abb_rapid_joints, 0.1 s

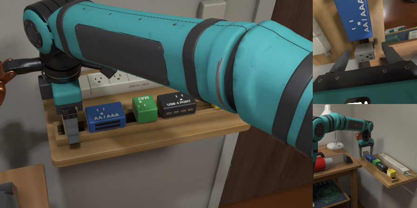R joints -18 13 94 0 73 -61, 743 222 44, 0 0 -100, -98 19 0, 85. Camera 177 355 621, 63 -37 -68, -46 -88 5
MoveAbsJ [-18.1,12.8,94.3,-0.3,72.6,-60.7], vmax, fine, tool0;
g_MoveTo 85.0;

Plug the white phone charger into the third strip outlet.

MoveAbsJ [-18.1,12.8,94.2,-0.3,72.6,-60.7], vmax, fine, tool0;
